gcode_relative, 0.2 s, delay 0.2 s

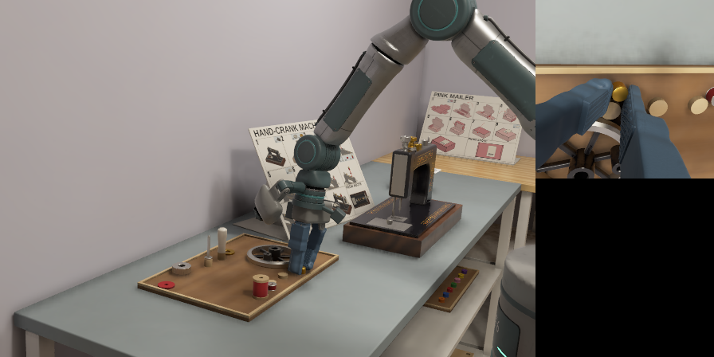R 561 -156 21, 10 14 -98, 60 78 17, 14. Base. Camera 498 1157 521, 10 -97 -23, -99 -11 5

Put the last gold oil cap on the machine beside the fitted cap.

G91 G1 X0.9 Y-0.7 Z6.8 A0.0 B0.0 C0.0 S12.1
